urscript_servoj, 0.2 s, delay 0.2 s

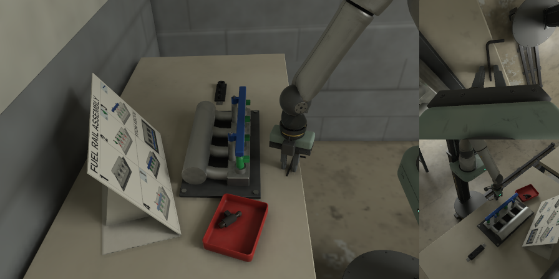R joints 31 28 28 126 -26 31 -54, 443 -45 12, 0 0 -100, -95 32 0, 20. Torso joints 517. Camera 542 707 729, 12 -77 -63, -99 -10 -8
servoj([0.5376, 0.4969, 0.4951, 2.1937, -0.4508, 0.5460, -0.9483])
rq_move(209)
set_torso([0.517])

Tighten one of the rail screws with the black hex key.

servoj([0.5375, 0.4974, 0.4950, 2.1927, -0.4505, 0.5468, -0.9488])
rq_move(255)
